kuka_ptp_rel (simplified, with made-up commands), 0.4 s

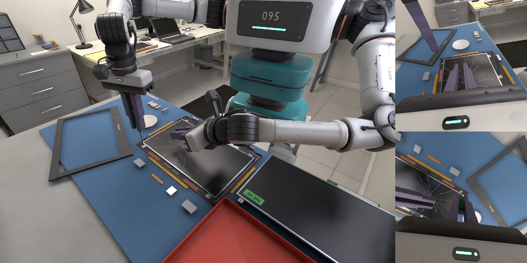R joints 102 42 -104 91 -81 84 -147, 506 -232 101, 0 0 -100, 23 -97 0, 13. L joints 56 19 -69 84 -76 52 -57, 441 -140 61, -14 -86 -50, -99 16 0, 14. Torso joints 355. Base. Camera 801 195 443, -65 -46 -61, -56 83 -2

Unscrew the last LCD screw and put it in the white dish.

R: PTP_REL {A1 0.29, A2 -0.01, A3 0.97, A4 -0.13, A5 0.35, A6 1.26, A7 -0.96}
R: GRIP(0.0)
L: PTP_REL {A1 0.01, A2 0.06, A3 -0.01, A4 0.15, A5 -0.05, A6 -0.04, A7 0.10}
